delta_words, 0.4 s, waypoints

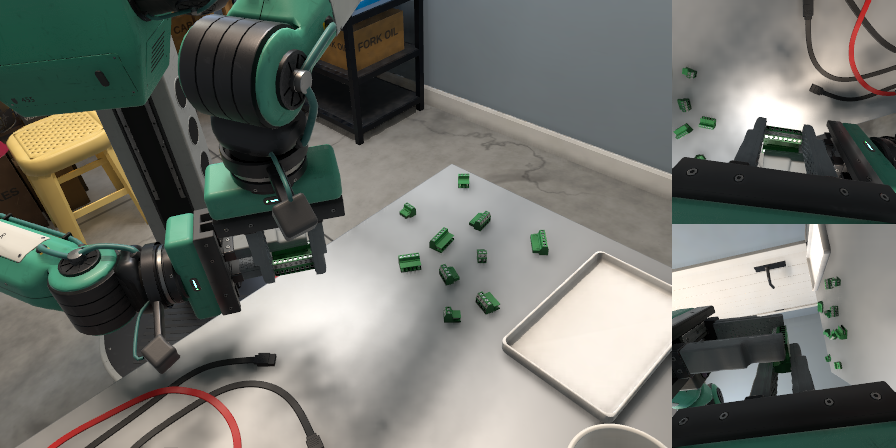R -84 360 396, 98 0 19, 0 100 1, 14. L -85 354 363, -1 100 7, -99 0 -14, 40. Camera 473, -8 64 76, 99 12 0

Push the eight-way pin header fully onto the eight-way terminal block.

R up 1 near 4 cw 1 close 14 L up 1 near 8 tipnear 2 close 10
